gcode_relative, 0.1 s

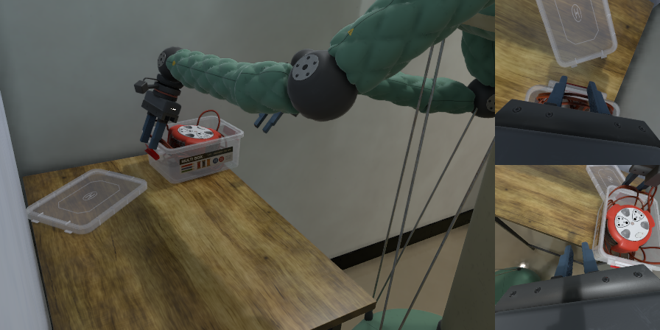R 516 -212 900, 60 42 -68, 75 -59 30, 18. L 813 -189 865, 35 20 -92, 55 -84 2, 39. Camera 657 898 1326, -8 -90 -44, -100 8 3

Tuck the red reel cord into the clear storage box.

T1 G91 G1 X10.4 Y-2.8 Z-0.3 A2.6 B0.1 C-3.0 S24.0
